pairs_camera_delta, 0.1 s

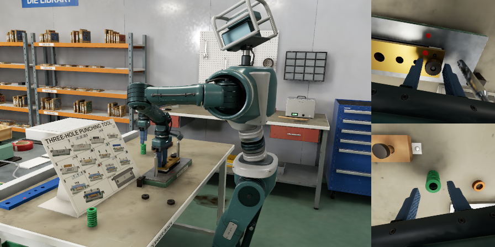R -239 95 1814, -6 98 21, -13 21 -97, 52. L -109 183 1465, -2 98 21, -42 18 -89, 38. Base. Camera 561, 2 -98 -21

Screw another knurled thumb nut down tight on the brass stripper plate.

R: position x=+0 y=+0 z=+0 | L: rotation rx=+0.7 ry=-28.8 rz=-6.2
